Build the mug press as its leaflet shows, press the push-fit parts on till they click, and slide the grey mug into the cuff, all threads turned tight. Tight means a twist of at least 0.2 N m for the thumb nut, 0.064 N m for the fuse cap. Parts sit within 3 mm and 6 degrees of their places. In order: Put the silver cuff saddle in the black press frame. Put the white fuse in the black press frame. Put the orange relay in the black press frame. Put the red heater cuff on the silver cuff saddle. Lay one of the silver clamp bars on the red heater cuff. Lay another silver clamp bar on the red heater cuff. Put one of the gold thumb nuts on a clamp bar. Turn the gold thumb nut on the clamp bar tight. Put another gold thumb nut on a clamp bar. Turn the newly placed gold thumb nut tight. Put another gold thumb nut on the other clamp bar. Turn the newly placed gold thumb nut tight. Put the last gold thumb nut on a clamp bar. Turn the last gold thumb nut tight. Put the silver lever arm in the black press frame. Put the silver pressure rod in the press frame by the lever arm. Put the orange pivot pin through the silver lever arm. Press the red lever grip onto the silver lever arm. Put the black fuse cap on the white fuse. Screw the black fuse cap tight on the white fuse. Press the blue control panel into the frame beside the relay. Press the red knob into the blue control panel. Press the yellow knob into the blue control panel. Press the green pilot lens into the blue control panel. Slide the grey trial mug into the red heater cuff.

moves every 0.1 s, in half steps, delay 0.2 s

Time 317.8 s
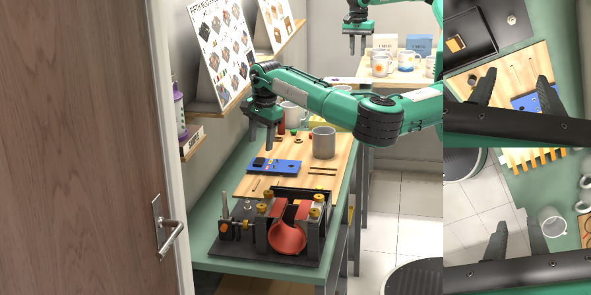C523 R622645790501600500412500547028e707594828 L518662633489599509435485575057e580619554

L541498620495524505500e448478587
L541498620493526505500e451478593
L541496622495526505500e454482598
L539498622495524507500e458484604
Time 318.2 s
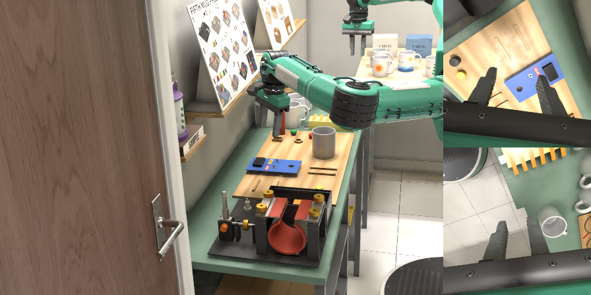C523 R622645791501600500412500547028e707594828 L526662658486599506450488586057e569614569

L539498622495524507500e463484609
L541498622495526507500e469484613
L541498622495526507500e476486616
L539498622495526507500e482488619
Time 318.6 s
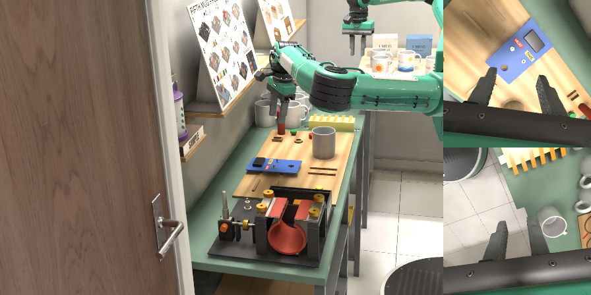C523 R622645791501600500412500547028e707594828 L534662684483598504467491594057e561610590

L539498622497526508500e490488618
L539496622497524508500
L539498622497524508500
L539498622497526508500
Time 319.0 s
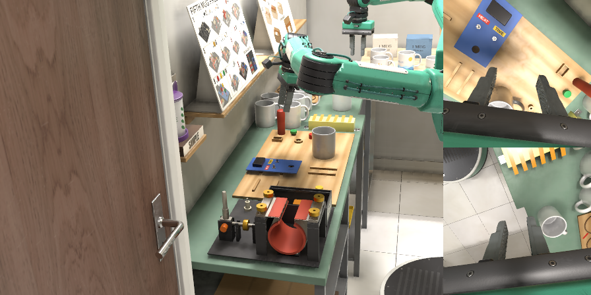C523 R622645791501600500412500547028e707594828 L542662710479598503486494599057e557607615

L539498620499526508500e519500619
L539498620499526508500e528494617
L537500618499524510500
L529514607499522508500
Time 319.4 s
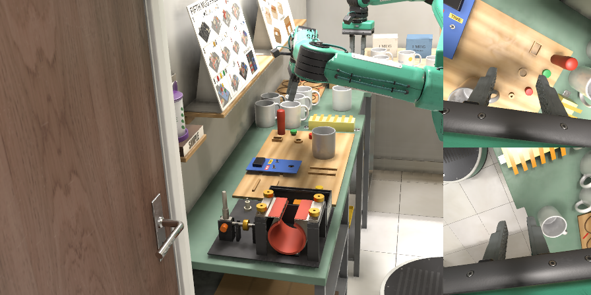C523 R622645791501600500412500547028e707594828 L550662736474597505504496600057e559606640

L514538583499520506500
L496572553499516506500
L479600527501512506500e504554534
L469614512502510504500
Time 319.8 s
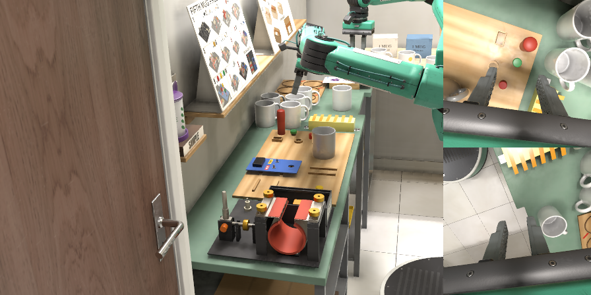C523 R622645791500600500412500547028e707594828 L557666759470595507520499598057e566608661

L468616506502510504500
L474600503500508504500
L482570502
L490538499e503522506
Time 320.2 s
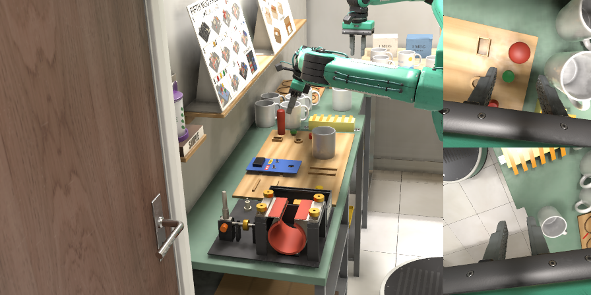C523 R622645791501600500412500547028e707594828 L551688764468594510528499596057e566621666

L496514497
hold
hold
L502498498500502500500
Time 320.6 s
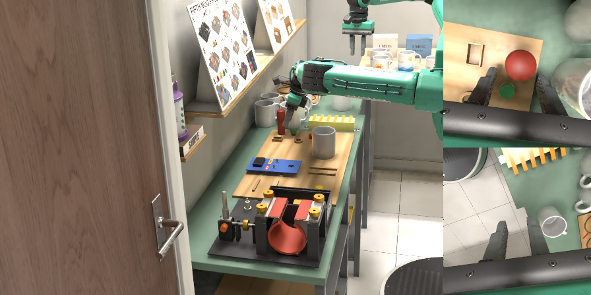C523 R622645791501600500412500547028e707593828 L549698764467594510529500596057e566626667

hold
hold
L498498498
L494502499
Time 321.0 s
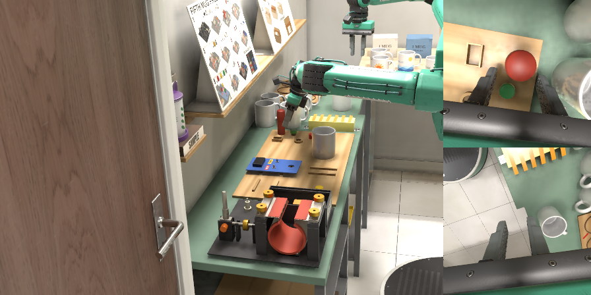C523 R622645791501600500412500547028e707593828 L549698764467594510530500595057e566627667

L488508501
L482510502
L480512502
L482512502
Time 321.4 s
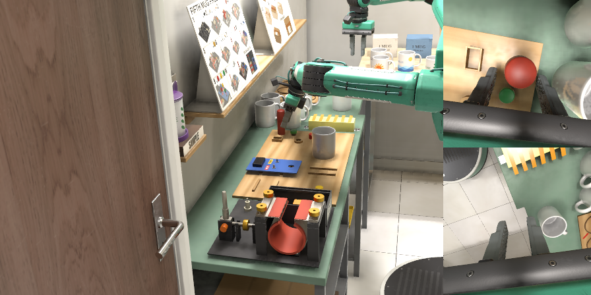C523 R622645791501600500412500547028e707593828 L547700765467594510530500595057e567628668

L486508502
L490504501
hold
hold
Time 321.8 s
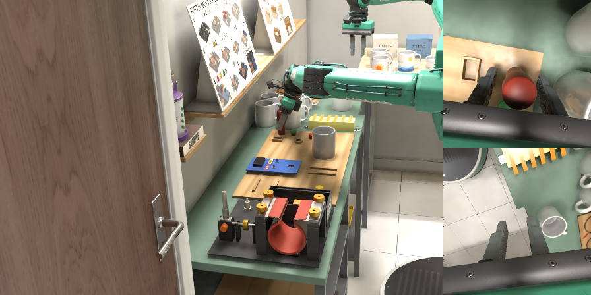C523 R622645791501600500412500547028e707593828 L543702766467594510530500595057e567630669

hold
L500498498500500500460
L500498498500500500460
L502498498500500500460
L502498498502500500468
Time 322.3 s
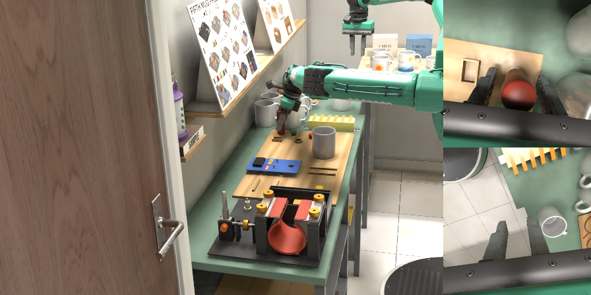C523 R622645791501600500412500547028e707593828 L542702766467594510530500595051e567631669

hold
hold
hold
hold
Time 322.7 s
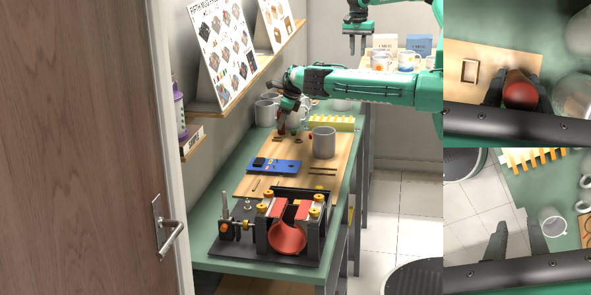C523 R622645791501600500412500547028e707593828 L542702766467594511530499595032e567631669

hold
hold
L501498494
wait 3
L502486498
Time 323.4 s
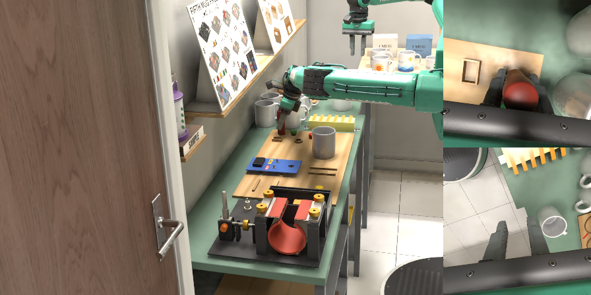C523 R622645791501600500412500547028e707593828 L542702766467594511530499595032e567631669

L502472498
L500452498e502472502
L500440496
L502446498
L502462498
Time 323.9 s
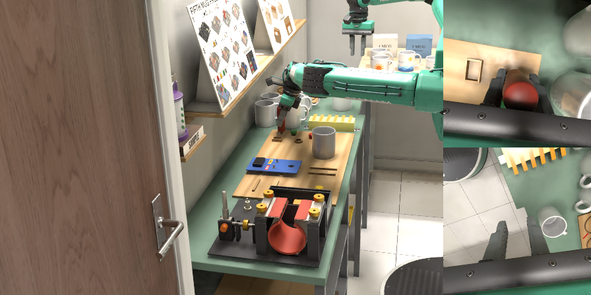C523 R622645791501600500412500547028e707594828 L542698766467594511530499595032e567628668

L502482498
hold
hold
L498494482
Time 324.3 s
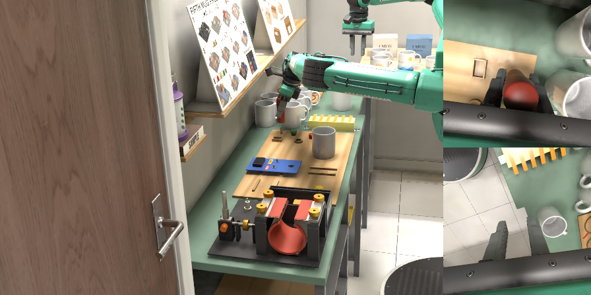C523 R622645791501600500412500547028e707594827 L542690766467594511530499595032e567623667

L491492461
L479486428
L472484403e465478414
L468480385
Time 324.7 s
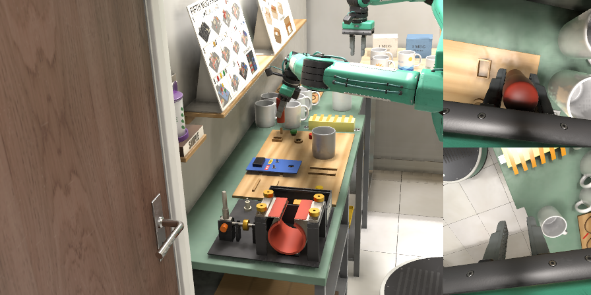C523 R622645791501600500412500547028e707594828 L541689762467594511530500595032e565622664

L467478381
L467480377
L467480379e484484389
L467480377e492482386
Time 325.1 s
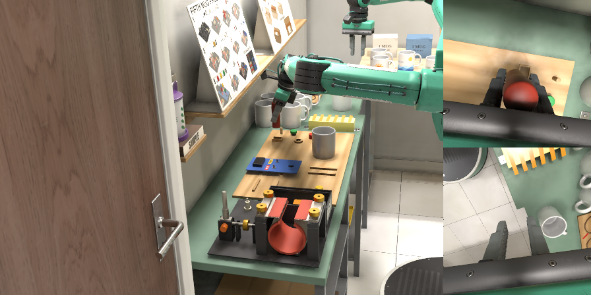C523 R622645791501600500412500547028e707594828 L535686741467594511530499595032e558618643

L467478377e499486389
L467480377e504494387
L465480379e511494390
L467482381
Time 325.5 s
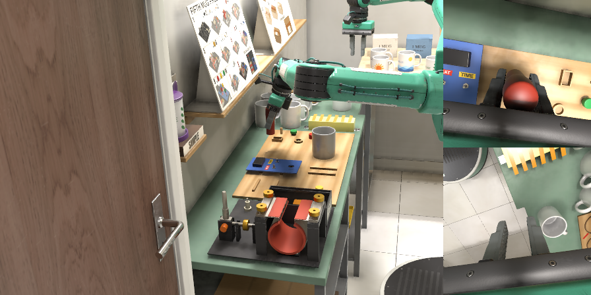C523 R622645791501600500412500547028e707594828 L528682716467594511531499595032e555615618

L467480379
L467478381
L467480381e531500408
L467480381e535500411
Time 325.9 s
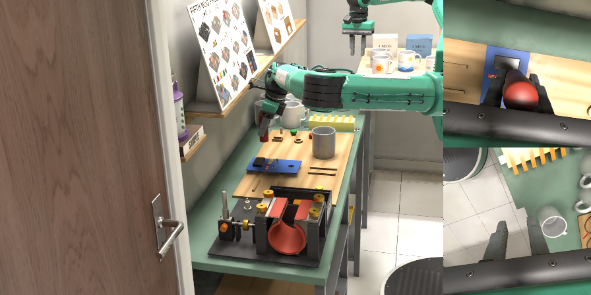C523 R622645791501600500412500547028e707594828 L521678691467594511531499595032e559614595

L468480383e540504413
L468480383e542508416
L467480381e543508424
L467480381
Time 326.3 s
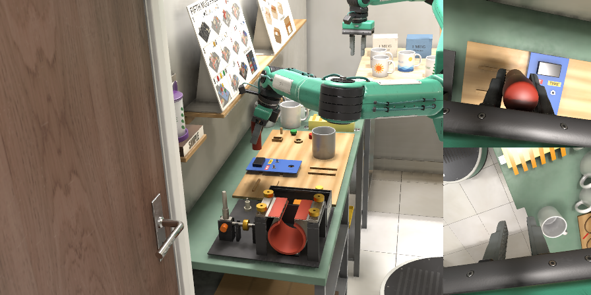C523 R622645791501600500412500547028e707594828 L513674667467594511531499595032e566615575

L467480381
L468480383
L468480383e542512449
L469480381e543508452
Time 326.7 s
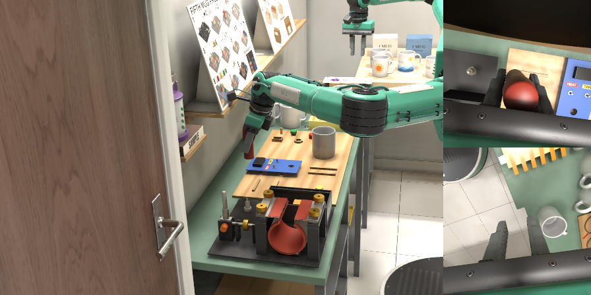C523 R622645791501600500412500547028e707594828 L506671642467594511531499595032e576617559

L467478379e539508459
L467480381e534512466
L468480383e529512472
L468480383e527504477
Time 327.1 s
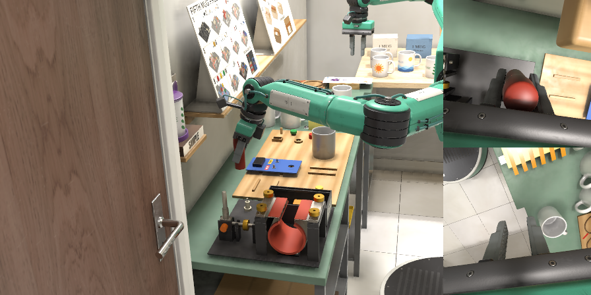C523 R622645790501600500412500547028e707594828 L499667618467594512531499595032e585620548

L470480385
L474486400
L480496422
L488504455
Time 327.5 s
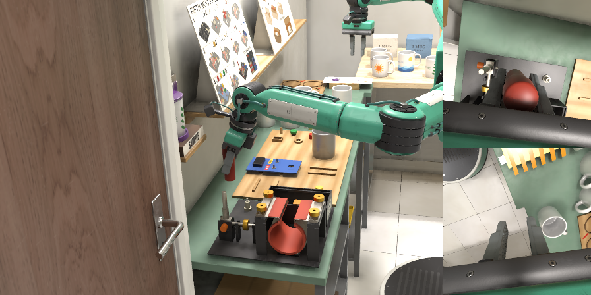C523 R622645790501600500412500547028e707594828 L492663593467594512531499595032e591622542

L496508480
hold
hold
hold
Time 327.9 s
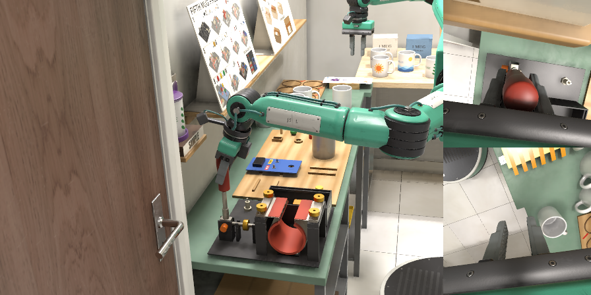C523 R622645790501600500412500547028e707594828 L488664582467594511531499595032e592623541

hold
hold
L502496504
hold
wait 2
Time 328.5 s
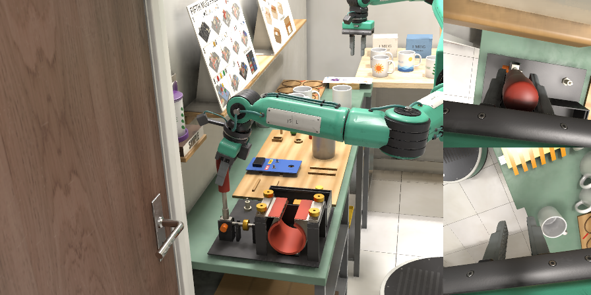C523 R622645790501600500412500547028e707594828 L488664582467594511530499595032e593623541

L504500501502500502500
hold
L504502501
L504502501
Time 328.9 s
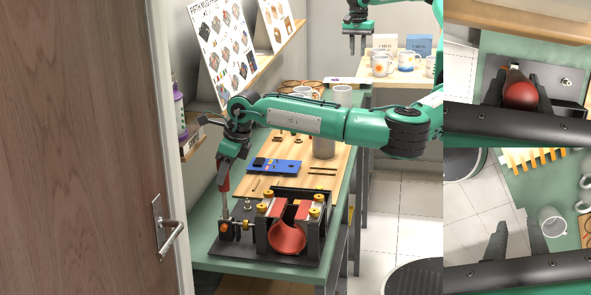C523 R622645790501600500412500547028e707594828 L488665582467594512530499595032e593623541

L502506502
L502506500
L502504500
hold
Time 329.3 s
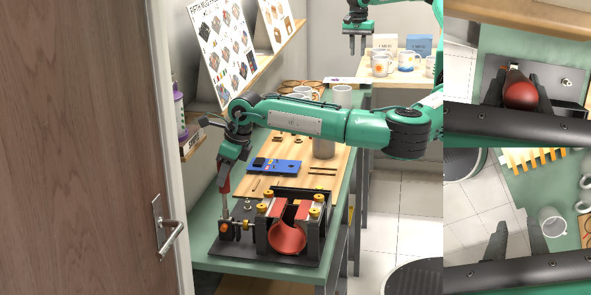C523 R622645790501600500412500547028e707594828 L488666583467593512530498595032e593623541

hold
hold
L504508501
L504518501
L502522500
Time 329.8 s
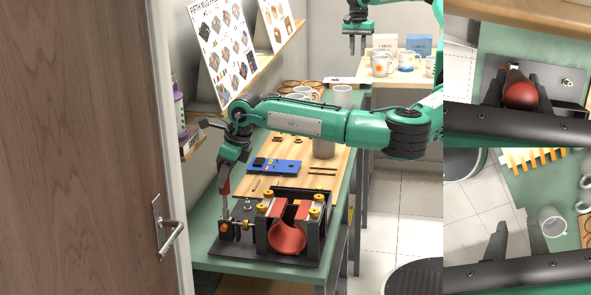C523 R622645790501600500412500547028e707594828 L488667582467593512530498595032e593624541

L502520500
L502522500
L502522502
L502522502
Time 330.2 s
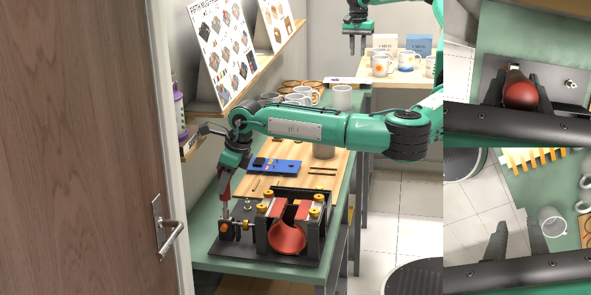C523 R622645790501600500412500547028e707594828 L489672582467593512530498595032e593625540

L504522501
L504516500
L502510500
L502508500
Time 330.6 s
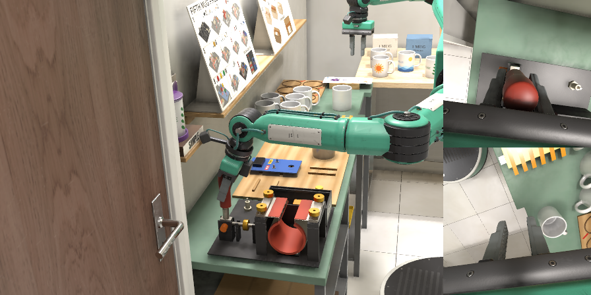C523 R622645790501600500412500547028e707594828 L489677583467593512530499595032e593626540

L502508502
L504512501
L504516500500500498500
L504522500
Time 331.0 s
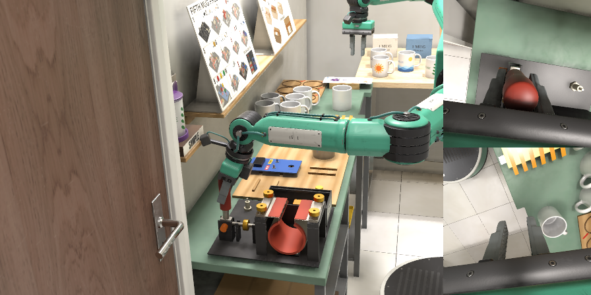C523 R622645791501600500412500547028e707594828 L488678583466593512530499595032e593626540

L502526500
hold
hold
L504518498
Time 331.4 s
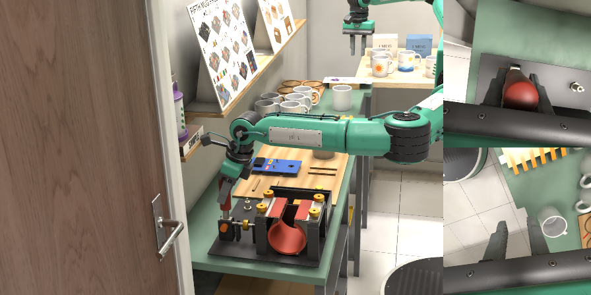C523 R622645791500600500412500547028e706594828 L488679583466593512530499595032e593626540

L504510498
L504504498
L504500500
L504496500
L504492500
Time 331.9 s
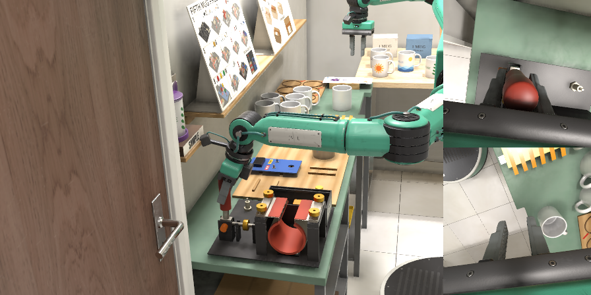C523 R622645791501600500412500547028e706594828 L488679583467593512530498595032e593626540

L504490500
hold
hold
hold
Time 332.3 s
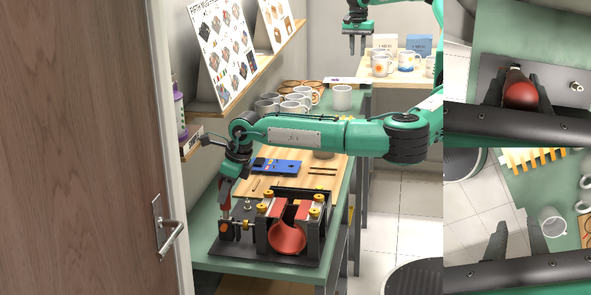C523 R621645790501600500412500547028e707594828 L488678583467594512530498595032e593626540

L504496501
L504500501500500500518
hold
L502500500
hold
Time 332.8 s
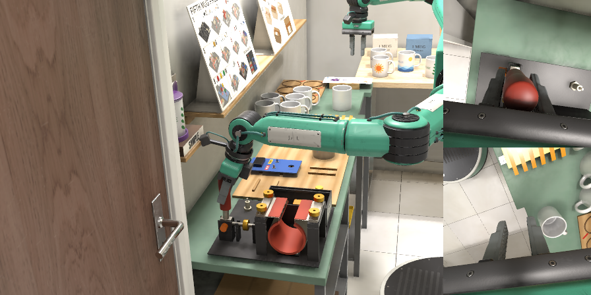C523 R622645790501600500412500547028e707594828 L489678583467594512530498595044e593626540

L502498500
L506488499
L510474497e506492497
L518456496e507488495
